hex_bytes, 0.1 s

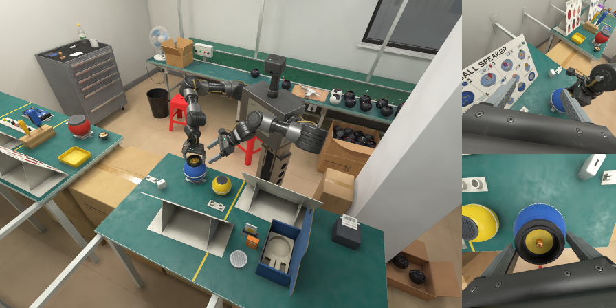R -164 977 976, 0 100 -1, -97 0 22, 104. L -58 759 803, -76 64 -10, -12 0 99, 88. Base. Camera 1140, 4 68 73, 100 -5 0

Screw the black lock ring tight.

8027FC7FF8017F98020DE800800800800800800313800800800
